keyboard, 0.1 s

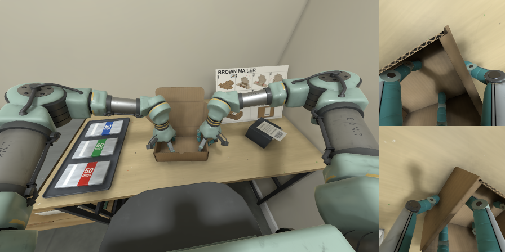R 74 501 367, -15 99 0, -99 -15 -2, 41, tips 0 -14 149, 28 21 151, -28 22 151. L -108 515 360, 2 100 0, -100 2 -5, 89, tips 0 52 147, 46 -26 147, -46 -27 147. Base. Camera 532, 0 72 70, 100 0 0

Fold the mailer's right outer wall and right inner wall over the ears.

R> d2 j1 x15 L> x15 middle 1 0 0
